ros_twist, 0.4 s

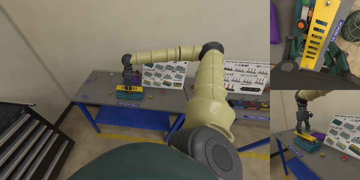R 650 -361 142, 0 0 -100, -74 67 0, 70. Base. Head -35 45. Camera 117 -48 701, 58 -40 -71, -57 -82 0

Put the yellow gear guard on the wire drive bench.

twist: {linear: {x: 0.001, y: 0.002, z: -0.050}, angular: {x: 0.00, y: 0.00, z: 0.00}}
gripper: {position: 0.070}
cmd_vel: {linear: {x: 0.000, y: 0.000}, angular: {z: 0.000}}
head: {pan: 0.00, tilt: 0.00}
